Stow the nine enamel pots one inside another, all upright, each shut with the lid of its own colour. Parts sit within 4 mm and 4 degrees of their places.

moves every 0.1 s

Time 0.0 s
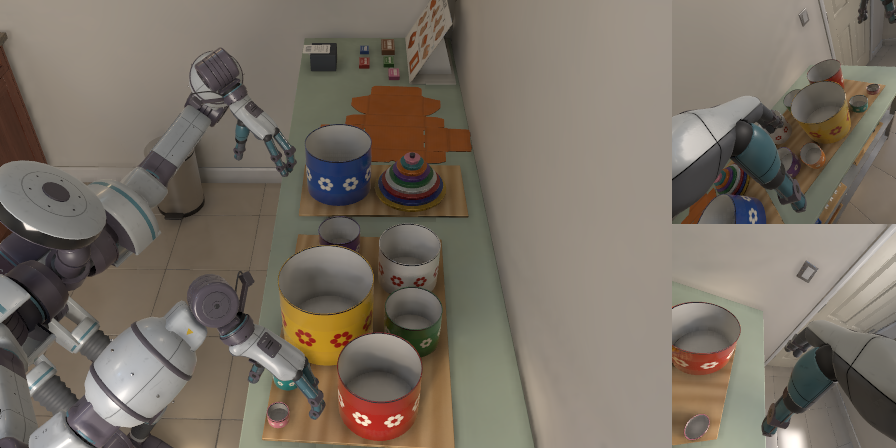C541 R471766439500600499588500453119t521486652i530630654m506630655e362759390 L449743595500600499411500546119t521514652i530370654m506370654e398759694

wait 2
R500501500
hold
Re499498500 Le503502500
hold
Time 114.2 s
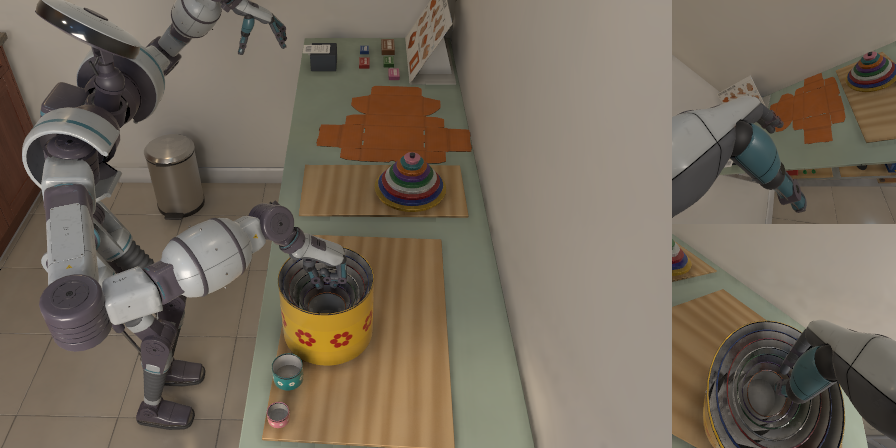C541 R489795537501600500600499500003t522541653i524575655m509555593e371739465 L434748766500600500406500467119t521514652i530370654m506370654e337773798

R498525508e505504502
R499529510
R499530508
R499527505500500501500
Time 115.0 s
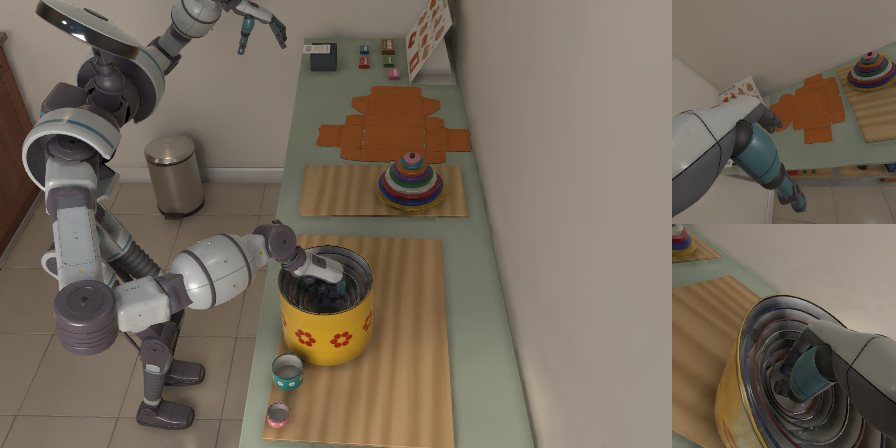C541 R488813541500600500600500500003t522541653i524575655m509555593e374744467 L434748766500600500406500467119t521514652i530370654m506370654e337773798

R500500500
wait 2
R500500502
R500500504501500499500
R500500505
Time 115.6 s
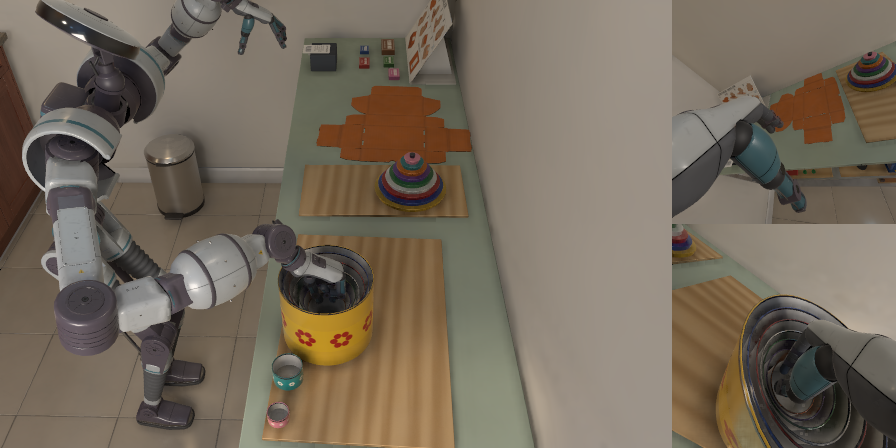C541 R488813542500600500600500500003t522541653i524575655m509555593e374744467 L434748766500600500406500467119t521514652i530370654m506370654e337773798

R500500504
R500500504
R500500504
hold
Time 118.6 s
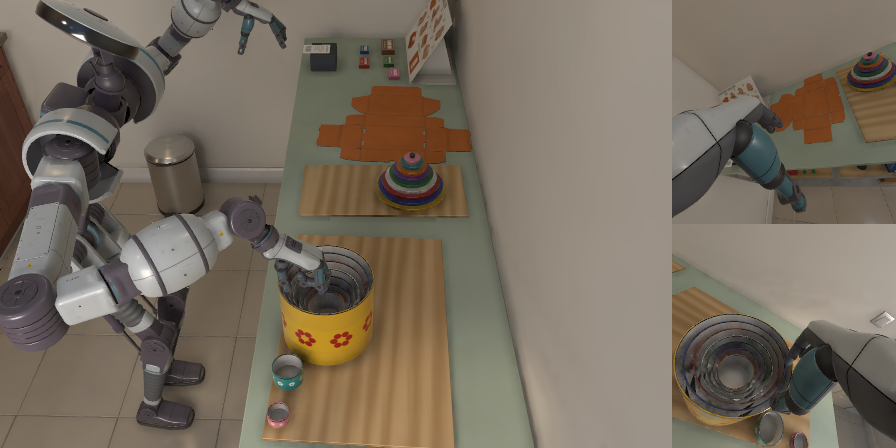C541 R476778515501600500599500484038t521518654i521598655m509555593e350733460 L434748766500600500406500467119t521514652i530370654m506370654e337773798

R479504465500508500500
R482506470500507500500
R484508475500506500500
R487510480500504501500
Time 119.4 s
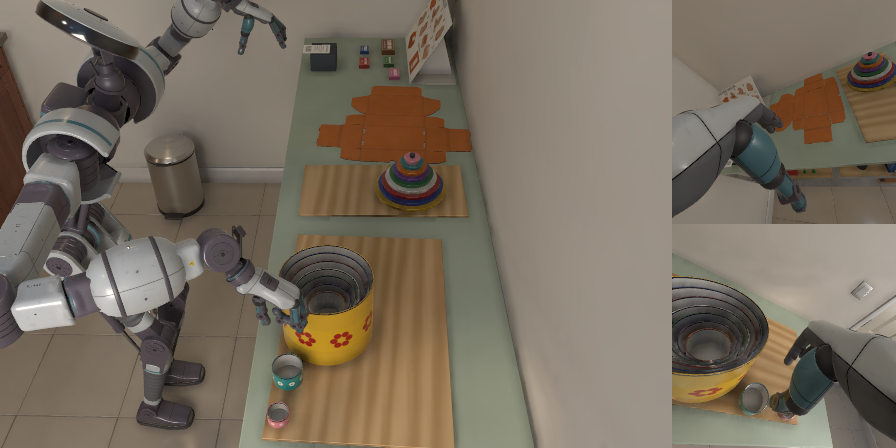C541 R465788497500600501596500471038t521517654i521598655m509555593e333731460 L434748766500600500406500467119t521514652i530370654m506370654e337773798

R499550499
R500555500
R500553500
R499543500
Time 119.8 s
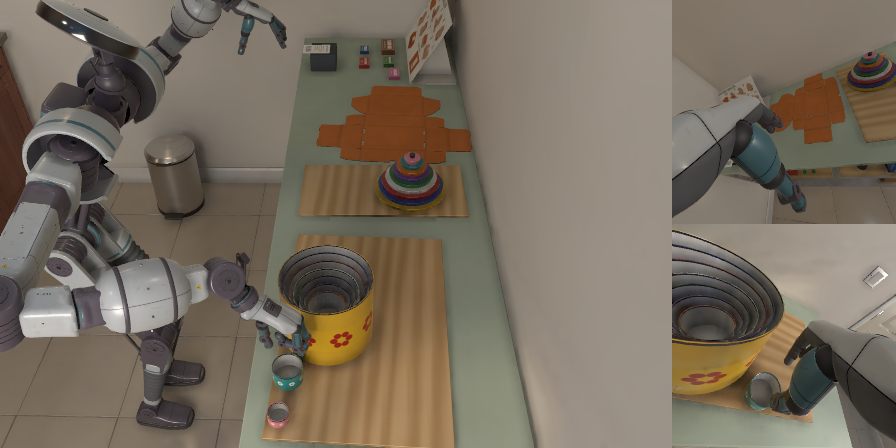C541 R465809497500600501596500471038t521517654i521598655m509555593e335733460 L434748766500600500406500467119t521514652i530370654m506370654e337773798

R499530501
R499515500
R500505500
hold
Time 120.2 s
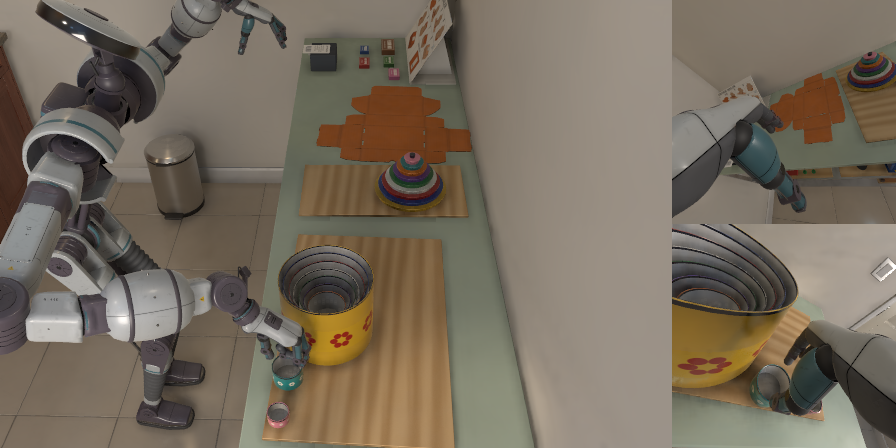C541 R465817497500600501596500471038t521517654i521598655m509555593e336734460 L434748766500600500406500467119t521514652i530370654m506370654e337773798

hold
R500500500
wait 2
R501505500499500500500
R501510499
R501512499
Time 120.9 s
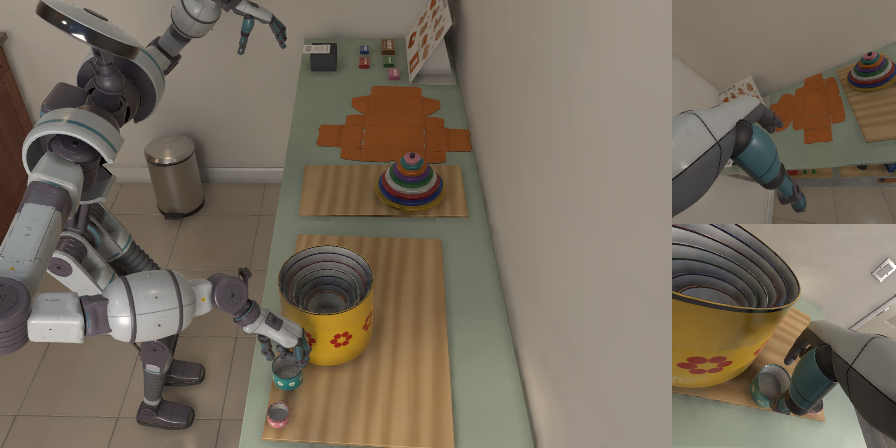C541 R465819497500600500596500471038t521517654i521598655m509555593e337734460 L434748766500600500406500467119t521514652i530370654m506370654e337773798

R501510499
R500509501
R500507501
R500504500
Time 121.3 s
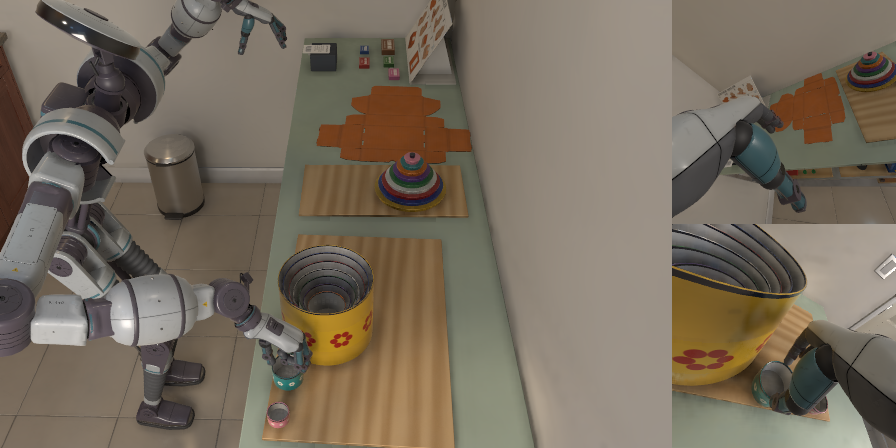C541 R465822497500600500596500471038t521517653i521598655m509555593e338735460 L434748766500600500406500467119t521514652i530370654m506370654e337773798

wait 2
Rt500504500i500499500
Rt500508500
Rt500507500
hold
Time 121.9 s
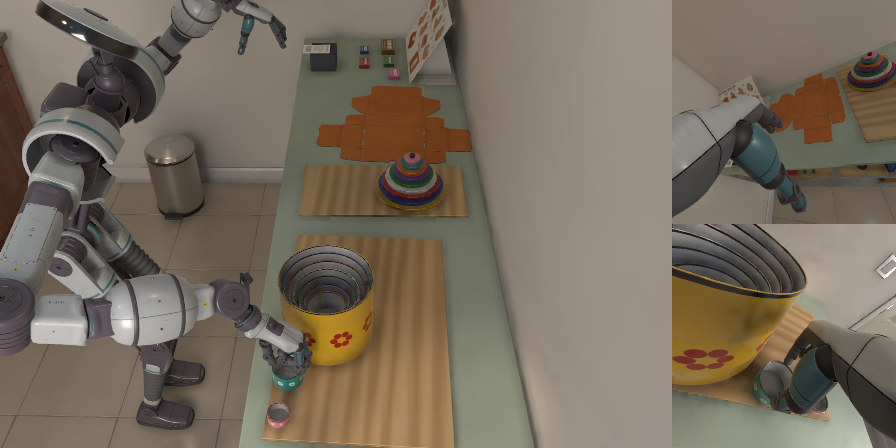C541 R465822497500600500596500471035t521521654i521598655m509555593e338735460 L433748766500600500406500467119t521514652i530370654m506370654e337773798

Rt500505500
hold
Rt501504500
Rt501505500
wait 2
Rt501503499i501496500m500500499
Rt501511498i501488499m500500497
Rt502519496i502481497m500499496
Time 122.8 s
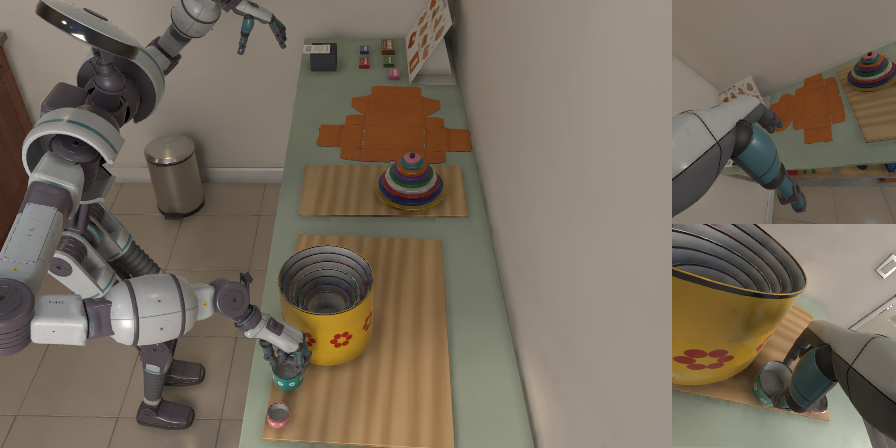C541 R465822497500600500596500471030t521524653i522595655m509555592e338735460 L433748766500600500406500467119t521514652i530370654m506370654e337773798

Rt502522495i502481496m500499496
Rm500500496
Rm500500496
Rm500500496
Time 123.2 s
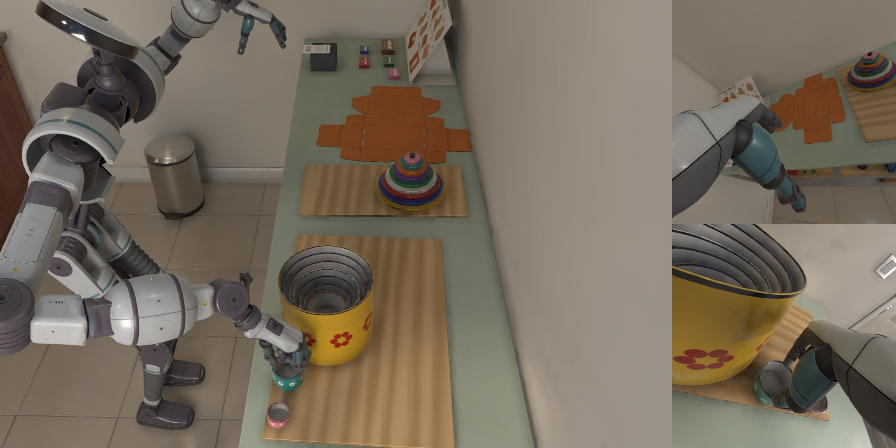C541 R465822497500600500596500471029t521524653i522593654m509554587e338735460 L433748766500600500406500467119t521514652i530370654m506370654e337773798

R501499500m500500496
R501494500
R501486499m500500496
R500481500
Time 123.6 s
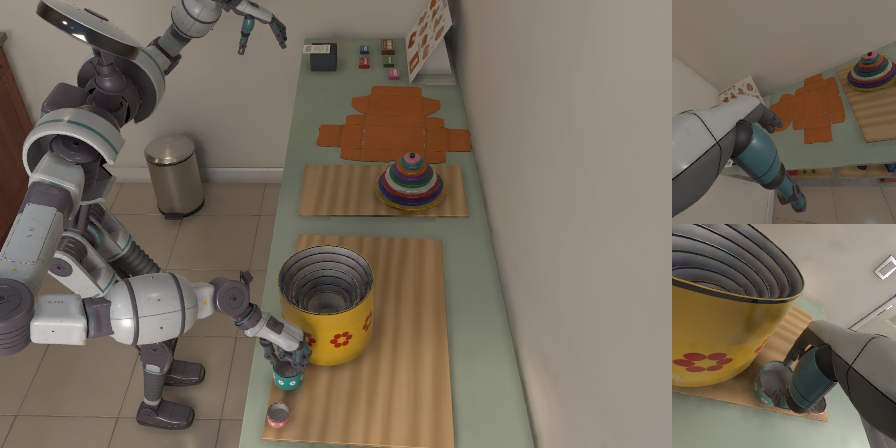C541 R465820497500600500596500471028t521525653i522593654m509554583e337735460 L434748766500600500406500467119t521514652i530370654m506370654e337773798

R499480501m500501497
R499484500
R500491499
hold
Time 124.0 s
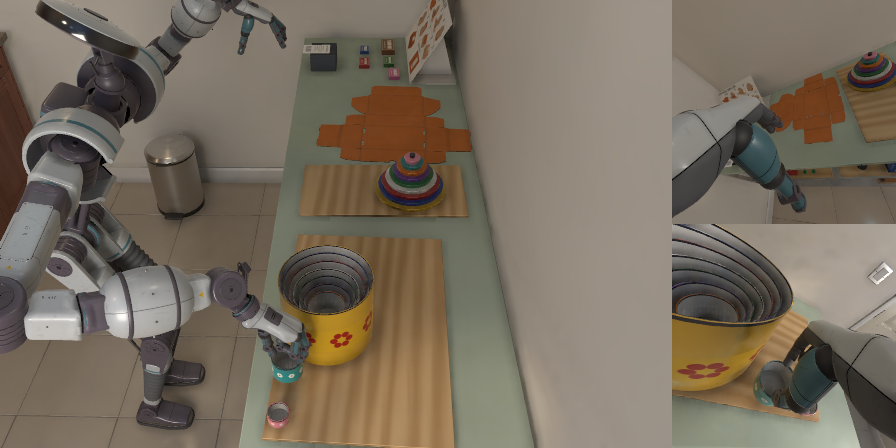C541 R465813497501600500596499471029t521525653i522594654m509555580e336733460 L434748766500600500406500467119t521514652i530370654m506370654e337773798

hold
hold
R500491500
R500481500
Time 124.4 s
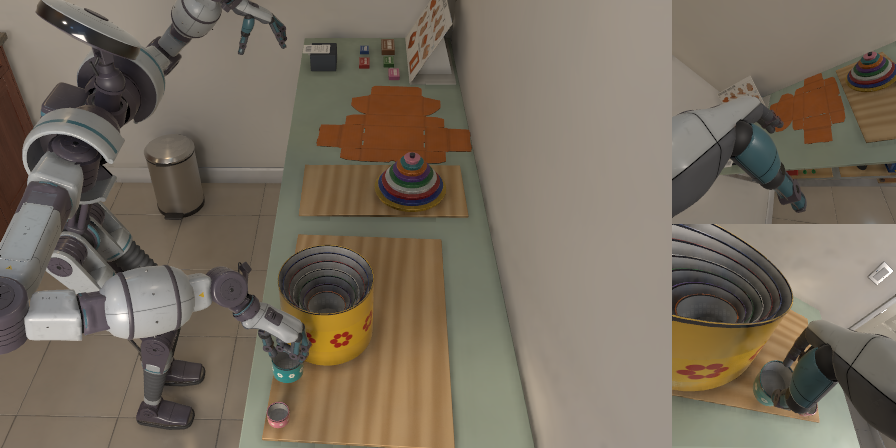C541 R465813497500600500596500471029t521525653i522594654m509555580e336733460 L434748766500600500406500467119t521514652i530370654m506370654e337773798

R500468500
R500459501
R500450501
R500446500
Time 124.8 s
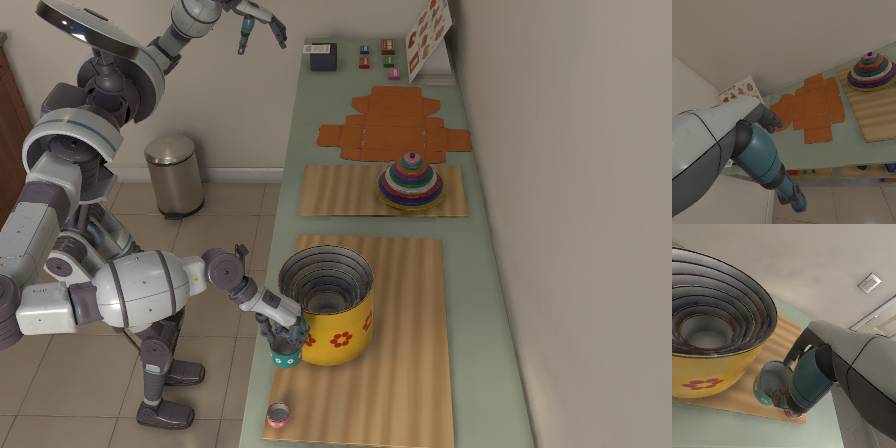C541 R465797497501600500596499471029t521525653i522594654m509555580e333731460 L434748766500600500406500467119t521514652i530370654m506370654e337773798

R501444499
R501445500
R501451501
R502459502500499501500
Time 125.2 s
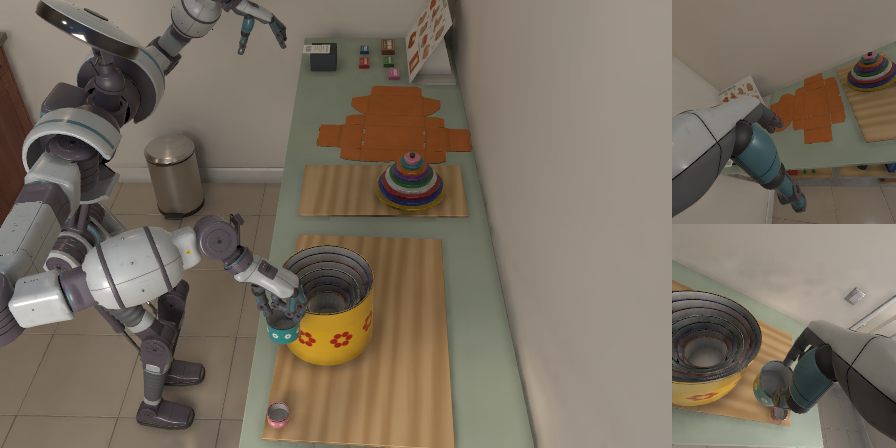C541 R465774497501600500596499471029t521525653i522594654m509555580e333730460 L434748766500600500406500467119t521514652i530370654m506370654e337773798

R505469508500498501500
R510477516500496500500
R517484526501494500500
R522489534501493500500
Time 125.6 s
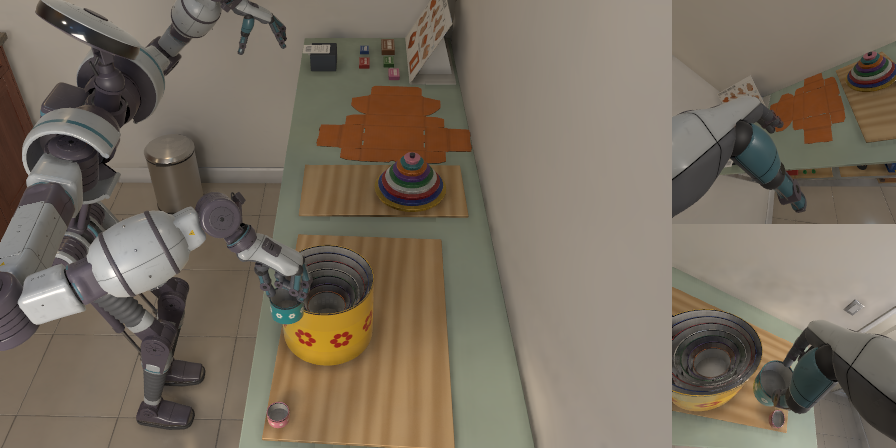C541 R469764503500600500597500476029t520525653i522594654m509555580e341731460 L434748766500600500406500467119t521514652i530370654m506370654e337773798

R526494540502491500500e539503502
R527498543502490500500
R526499541502491499500
R523503538501492499500
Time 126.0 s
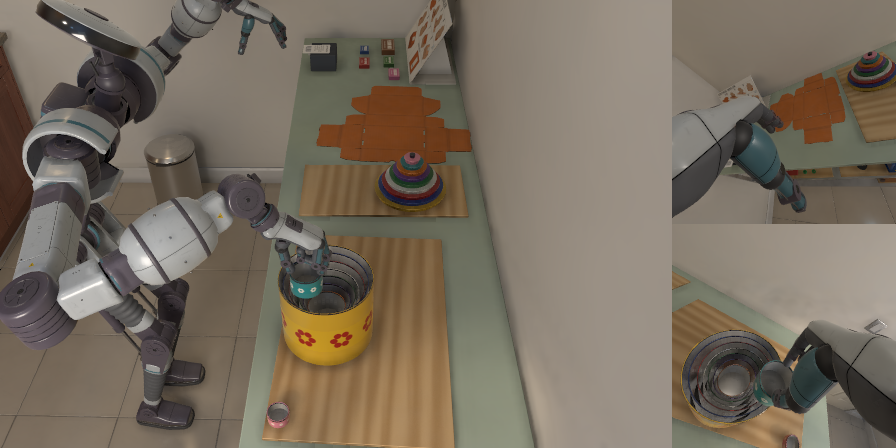C541 R479762520500600503599500489029t521525653i522594654m509555580e357732462 L434748766500600500406500467119t521514652i530370654m506370654e337773798

R520505532501493500500
R517508528502494500500
R514510522502495500500
R510513517501496499500
